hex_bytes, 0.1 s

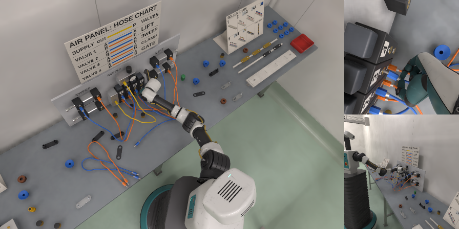R -73 1345 764, -76 65 -8, 56 71 43, 0, tips 17 37 107, 19 53 108, 7 45 62, -10 43 56, -22 42 51. Base. Camera 2301, 10 90 43, 99 -11 0

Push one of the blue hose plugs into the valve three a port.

81680C7F2800800800FFF800800800800800800800800800800800800800800800800800800
